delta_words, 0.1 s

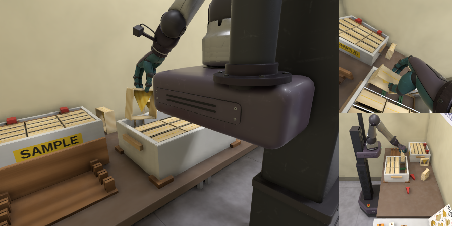R -101 123 691, -17 98 -10, -61 -3 79, 35, tips 15 21 124, 24 71 125, 7 71 125, -10 42 56, -22 42 51. Base. Camera 1145, -1 31 95, 100 5 0

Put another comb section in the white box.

R left 2 down 41 tipaway 0 close 15t501511498i499494499m500494498r500500500l500500500 B500500500
